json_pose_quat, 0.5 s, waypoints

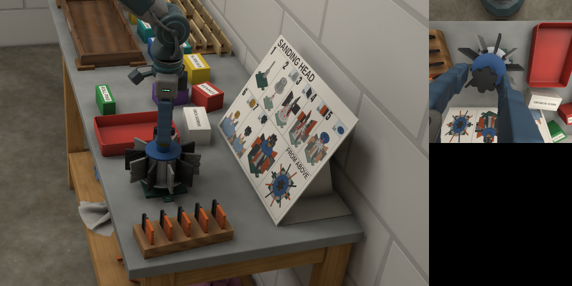R 660 -18 147, 0 -1 -100, 29 96 -1, 60. Camera 291 -1296 993, 30 78 -55, 95 -31 8
{"arm": {"position": [0.660, -0.018, 0.147], "rotation": [0.000, 0.148, 0.989, -0.005], "gripper": 0.060}}

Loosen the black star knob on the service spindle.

{"arm": {"position": [0.679, -0.042, 0.146], "rotation": [0.001, 0.666, 0.746, -0.003]}}
